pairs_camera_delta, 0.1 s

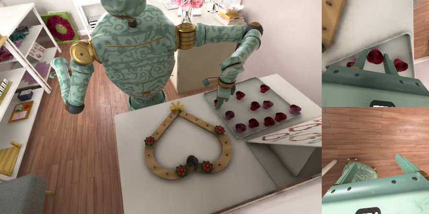R -612 -152 1084, -3 51 86, -51 -75 42, 110. L 285 -22 746, 6 62 78, 28 -76 59, 46. Base. Camera 1398, -6 -64 -77

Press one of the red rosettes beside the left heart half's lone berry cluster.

R: position x=+0 y=+0 z=+0 | L: position x=-4 y=-18 z=-26 rotation rx=+0.1 ry=+0.0 rz=+0.0 grip=-12 | base forward=+0 left=+0 turn_left=+0.0
